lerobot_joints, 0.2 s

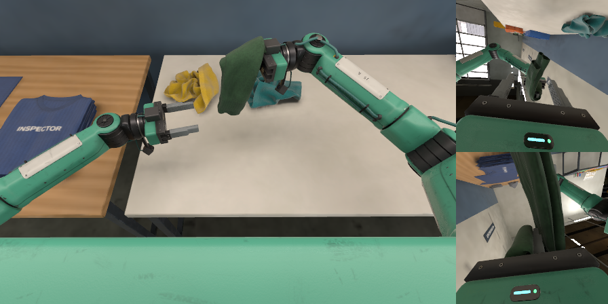R joints 56 33 -57 89 -35 59 -77, 591 -9 327, -23 97 0, -97 -23 1, 6. L joints 28 51 -48 111 142 -31 91, 528 99 210, 23 -97 0, 97 23 0, 75. Torso joints 687. Base. Head 0 57. Camera 125 0 664, 54 0 -84, 0 -100 0
{"right_j1.pos": 56.4, "right_j2.pos": 33.3, "right_j3.pos": -56.9, "right_j4.pos": 89.1, "right_j5.pos": -34.8, "right_j6.pos": 59.0, "right_j7.pos": -76.9, "right_grip.pos": 6, "left_j1.pos": 27.8, "left_j2.pos": 51.2, "left_j3.pos": -47.9, "left_j4.pos": 110.7, "left_j5.pos": 142.4, "left_j6.pos": -31.2, "left_j7.pos": 91.3, "left_grip.pos": 69, "t1.pos": 687.2, "forward.pos": 0.0, "left.pos": 0.0, "turn_left.pos": 0.0, "pan.pos": -0.1, "tilt.pos": 57.3}

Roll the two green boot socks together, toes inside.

{"right_j1.pos": 56.4, "right_j2.pos": 33.3, "right_j3.pos": -56.8, "right_j4.pos": 89.0, "right_j5.pos": -34.8, "right_j6.pos": 59.1, "right_j7.pos": -77.1, "right_grip.pos": 5, "left_j1.pos": 29.8, "left_j2.pos": 49.9, "left_j3.pos": -49.4, "left_j4.pos": 110.2, "left_j5.pos": 141.2, "left_j6.pos": -30.2, "left_j7.pos": 92.9, "left_grip.pos": 69, "t1.pos": 687.3, "forward.pos": 0.0, "left.pos": 0.0, "turn_left.pos": 0.0, "pan.pos": -0.1, "tilt.pos": 57.3}
